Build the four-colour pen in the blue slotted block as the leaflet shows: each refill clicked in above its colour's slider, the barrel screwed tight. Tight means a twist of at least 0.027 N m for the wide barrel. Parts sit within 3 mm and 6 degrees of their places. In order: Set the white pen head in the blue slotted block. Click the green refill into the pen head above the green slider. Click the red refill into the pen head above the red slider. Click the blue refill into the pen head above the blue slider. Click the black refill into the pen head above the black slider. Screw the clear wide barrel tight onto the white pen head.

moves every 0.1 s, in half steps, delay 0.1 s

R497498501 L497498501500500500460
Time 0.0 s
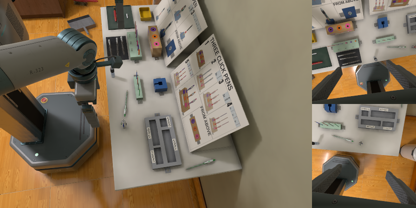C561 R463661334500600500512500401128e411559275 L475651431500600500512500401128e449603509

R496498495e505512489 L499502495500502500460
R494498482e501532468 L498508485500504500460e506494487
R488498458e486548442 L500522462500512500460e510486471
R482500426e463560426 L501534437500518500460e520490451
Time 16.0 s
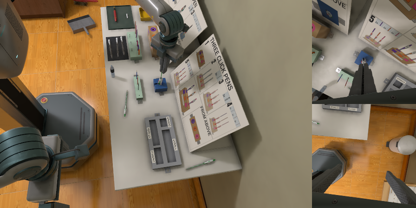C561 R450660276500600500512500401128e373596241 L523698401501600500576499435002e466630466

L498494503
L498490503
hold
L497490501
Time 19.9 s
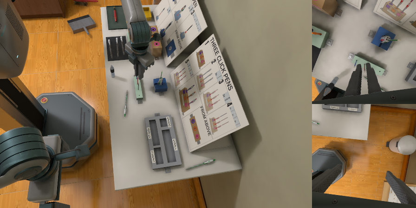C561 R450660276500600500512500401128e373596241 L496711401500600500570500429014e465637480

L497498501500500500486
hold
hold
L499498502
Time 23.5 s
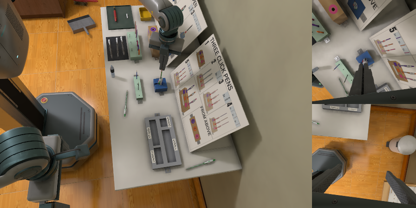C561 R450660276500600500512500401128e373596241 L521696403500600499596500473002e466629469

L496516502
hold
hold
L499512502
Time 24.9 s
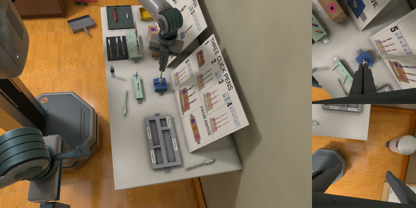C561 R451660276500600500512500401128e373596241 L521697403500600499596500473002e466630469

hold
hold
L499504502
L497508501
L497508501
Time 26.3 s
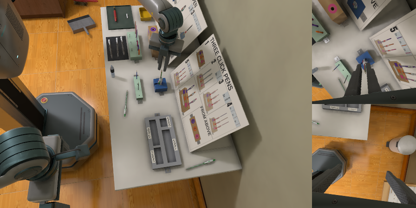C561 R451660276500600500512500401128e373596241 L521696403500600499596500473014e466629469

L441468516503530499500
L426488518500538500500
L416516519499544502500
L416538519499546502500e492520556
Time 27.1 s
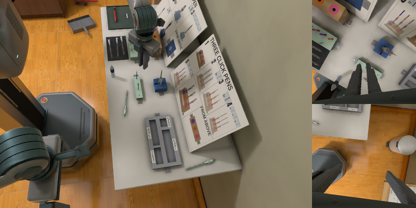C561 R450661276500600500512500401128e373596241 L498701407500600500576500435014e464629485

hold
L486508503
hold
hold
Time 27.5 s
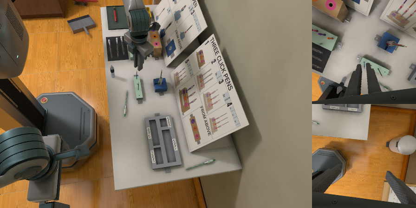C561 R450660276500600500512500401128e373596241 L494704408500600499570500429014e463632488

hold
L499506502
L499514502501500498500
L499524502
L499528502
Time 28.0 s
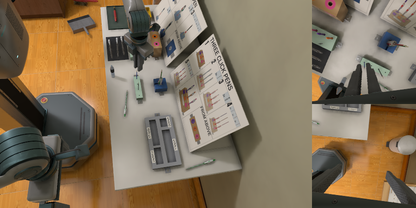C561 R450660276500600500512500401128e373596241 L494706408500600500570500429014e463633488

L499528502
L498524503
hold
L499506502
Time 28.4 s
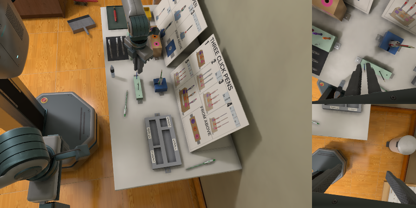C561 R450660276500600500512500401128e373596241 L494711408500600500570500429014e463635487

hold
L497498501500500500486
hold
hold
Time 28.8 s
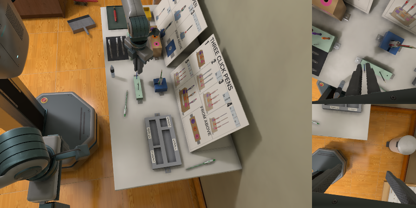C561 R450660276500600500512500401128e373596241 L494711408500600500570500429002e463636487

hold
L499496502
L499490502
L499480502
L497466501
L500454500500502500500
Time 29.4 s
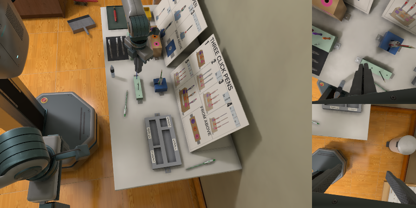C561 R450660276500600500512500401128e373596241 L494710408500600500570500429002e463635487

L510444495500506500500
L525442485500514500500
L552444468500526500500
L573450453500536500500
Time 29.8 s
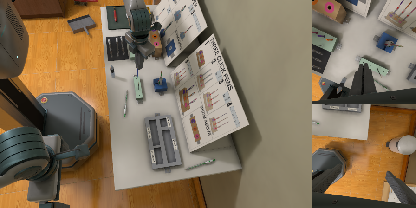C561 R450660276500600500512500401128e373596241 L496702407500600500568500427002e463631486

L590454445500544500500
L595458443498546499500
L594466457498546499500
L591476474499544497500
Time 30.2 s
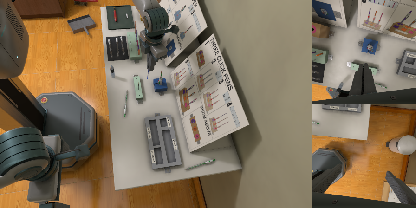C561 R451661276500600500512500401128e373596241 L510694399498600500550501413002e466627471

L572486493499534497500
L553494504499526497500
L529498506
L513500506
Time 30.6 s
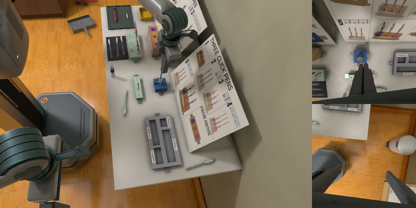C561 R451660276500600500512500401128e373596241 L523691395498600499530500405002e466627459

hold
L498498503501500498500
hold
hold
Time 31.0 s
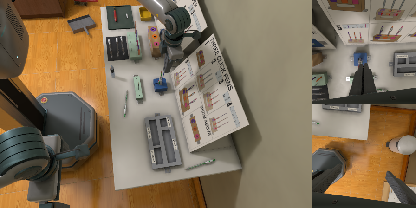C561 R450660276500600500512500401128e373596241 L525691396499600500527500404002e466627458

L495498511
L495500520
L494502525
L495506520
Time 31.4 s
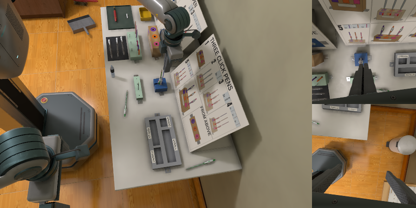C561 R450660276500600500512500401128e373596241 L525691397499600500527500404002e466627459

L496508514
L497512505
L496518502
L496524502
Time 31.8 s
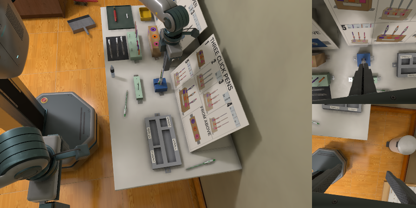C561 R450660276500600500512500401128e373596241 L525693400499600500527500404002e466627462

L496528502
L498528503
L499524502
L499518502
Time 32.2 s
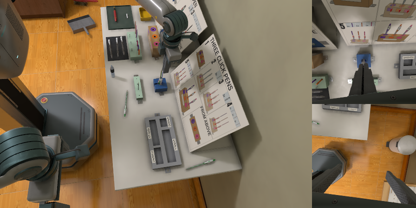C561 R450660276500600500512500401128e373596241 L525697400499600500527500404002e467630462

hold
hold
hold
L496506502
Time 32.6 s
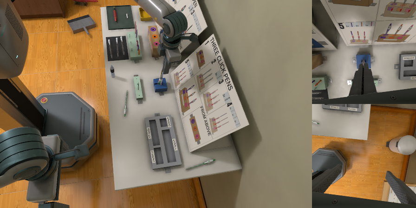C561 R450660276500600500512500401128e373596241 L525698400499600500527500404002e467631462

L496500502
L496494502
L496490502
L496488502
hold
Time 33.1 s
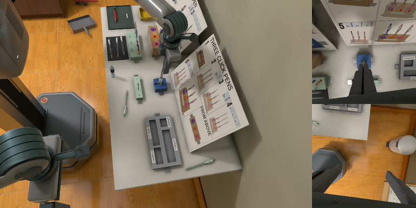C561 R451661276500600500512500401128e373596241 L525698400499600500527500404002e467631462

hold
hold
hold
L497504501
L497508501
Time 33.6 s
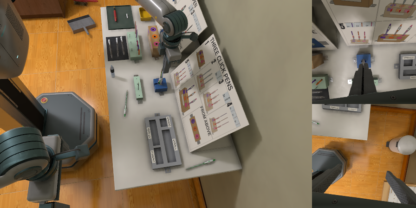C561 R450660276500600500512500401128e373596241 L525697400499600500527500404002e467630462

L497508501
L496504502500500500512
hold
hold
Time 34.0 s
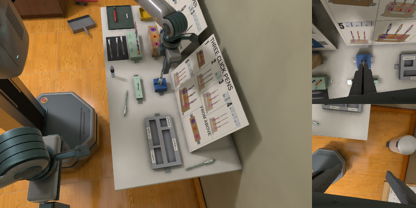C561 R450660276500600500512500401128e373596241 L525698400499600500527500404003e467631462

L499498502
L499496502
L499484502
L493472500
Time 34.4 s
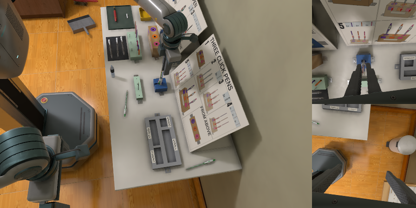C561 R450660276500600500512500401128e373596241 L525698400499600500527500404014e467631462

L468460495499490497500
L440462487499480497500
L409486480501468498500
L392518474500462500500
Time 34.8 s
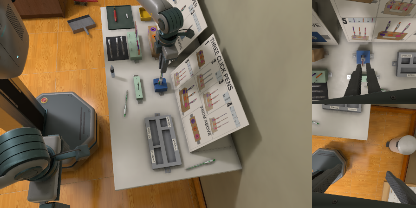C561 R451660276500600500512500401128e373596241 L519693398501600500533500406014e466628465

L389548475499462502500
L400562476499466502500
L423556484499474502500
L446540488499482502500
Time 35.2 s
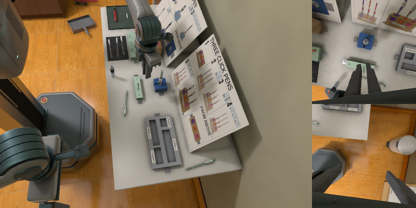C561 R450660276500600500512500401128e373596241 L502700394501600500552500415014e466630471

L468522495
L485508498
hold
hold
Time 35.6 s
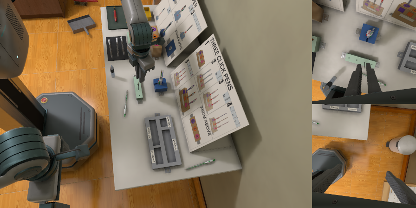C561 R450660276500600500512500401128e373596241 L497704392501600500557500418014e466633472

L499504502
L499512502
L497522501
L498528499
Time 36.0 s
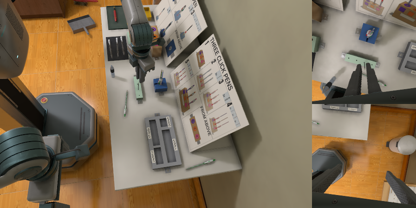C561 R450660276500600500512500401128e373596241 L497706392500600500557500418014e466633472

L498528499
L497524501
L497514501
L496506502500500500500
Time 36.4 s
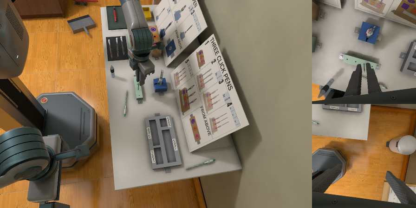C561 R451660276500600500512500401128e373596241 L497710392500600500557500418014e466636471

hold
L499500502500500500486
L499498502
hold
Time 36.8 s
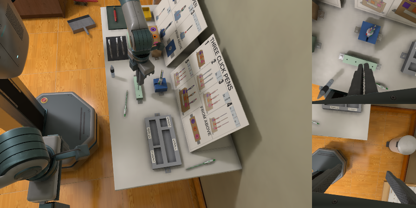C561 R450660276500600500512500401128e373596241 L497711392500600500557500418002e466637471

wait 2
L497490501
L497480501
L497464501
L501454503500498500500
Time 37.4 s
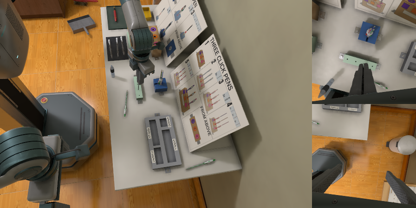C561 R451660276500600500512500401128e373596241 L497709392500600500557500418002e466636471

L506444509500496500500
L517442518499492502500
L540444534499484502500
L563448550498474503500
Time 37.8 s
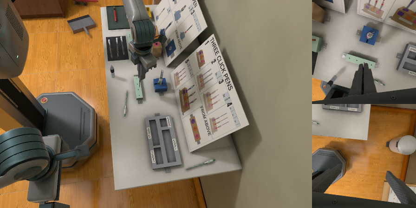C561 R450660276500600500512500401128e373596241 L499700393500600500559500420002e466632472

L577452561498468503500
L584454563497466501500
L582466550498468499500
L575478534498472499500
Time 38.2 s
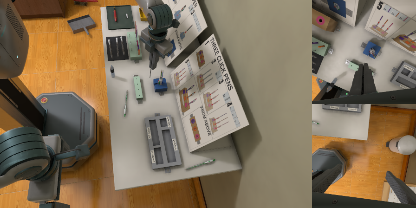C561 R451660276500600500512500401128e373596241 L512693403498600498573501432002e465628474

L560490518500478500500
L542496507501484498500
L523498505
hold
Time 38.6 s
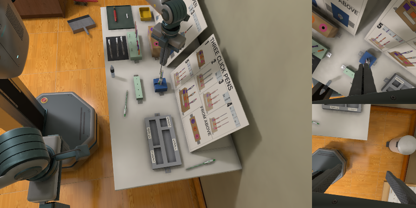C561 R451661276500600500512500401128e373596241 L522691406497600498581501441002e466627471

hold
hold
hold
hold
L499500490
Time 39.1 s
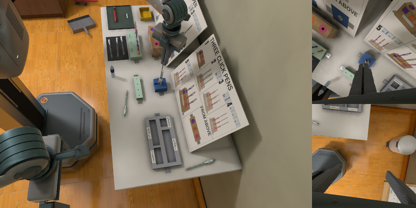C561 R450660276500600500512500401128e373596241 L523691406498600498581500442002e466627470

L500502481
L501504479
L500506484
L500508493
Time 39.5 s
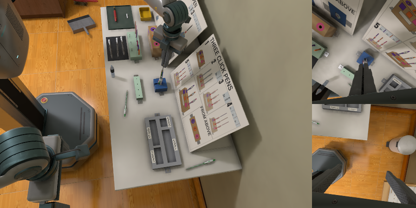C561 R450660276500600500512500401128e373596241 L524692403498600498581500442002e466627467

L499510497
L497518501
L497524501
L496530502
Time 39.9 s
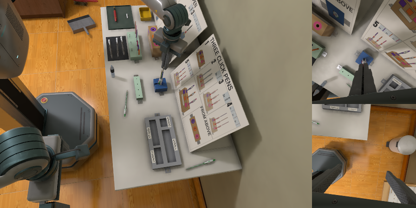C561 R450660276500600500512500401128e373596241 L524694402498600498581500442002e466628466

L499528502
L496522502
L497516501
hold
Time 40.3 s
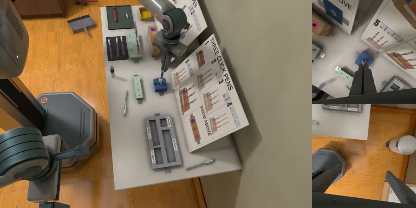C561 R450660276500600500512500401128e373596241 L524698402499600498581500442002e466631466

hold
hold
L496506502
L496500502
L496494502
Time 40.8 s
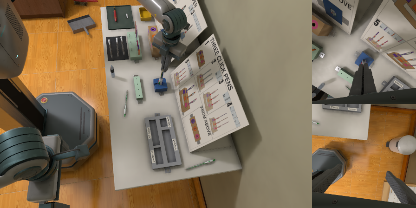C561 R450660276500600500512500401128e373596241 L524698402499600498581500442002e466631466

L496490502
L496488502
hold
hold
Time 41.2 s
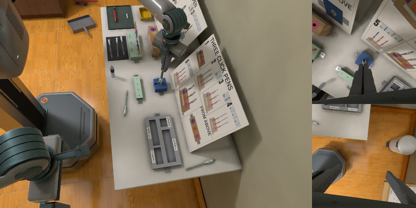C561 R451661276500600500512500401128e373596241 L524697402498600498581500442002e466630466

hold
hold
L499504502
L497508501
L497508501
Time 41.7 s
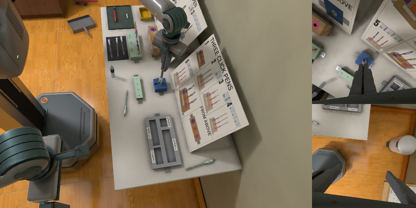C561 R450660276500600500512500401128e373596241 L524697402498600498581500442002e466630466

L497504501500500500512
hold
hold
hold
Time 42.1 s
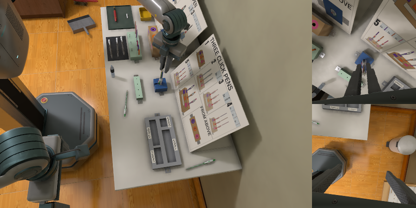C561 R450660276500600500512500401128e373596241 L524698402498600498581500442014e466631466

L496496502
L498484503
L493472503501498498522
L473460507502488497500
L443460510504478498500
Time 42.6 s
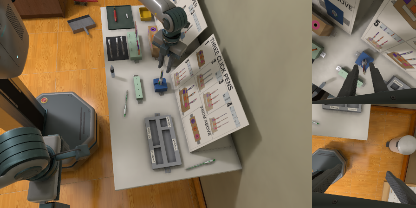C561 R451660276500600500512500401128e373596241 L523696402499600498582500442036e466630466

L411472516502466497500
L388490518501458498500
L376506518500454500500e487492574
L372514518499452502500e486496569
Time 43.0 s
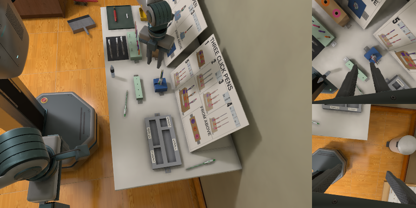C561 R450660276500600500512500401128e373596241 L509692405501600500591499459036e465626476

L370518517500450504500e486498562
L369520519500450504500
L369522519501450503500
L371524520499452502500
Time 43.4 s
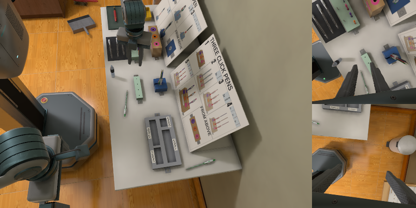C561 R450660276500600500512500401128e373596241 L488695407501600500599499487036e463625488

L376530518499454502500
L386536515499458502500
L410534513501466503500
L438528509501476503500
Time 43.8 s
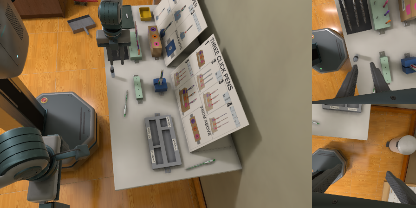C561 R450660276500600500512500401128e373596241 L468700410501600500599499513036e461626494

L466516505
L484508504499494502500
hold
L496498502
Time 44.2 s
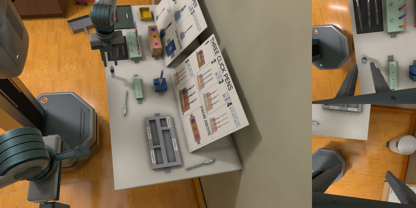C561 R451660276500600500512500401128e373596241 L463703411500600500598500521036e460629495

hold
hold
L500506504
L500518507
L501536510
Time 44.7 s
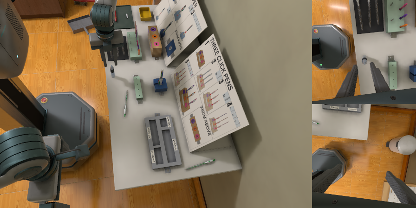C561 R450660276500600500512500401128e373596241 L463704411500600500598500521036e460629496

L499548509
L499558506
L498560503
L499550502
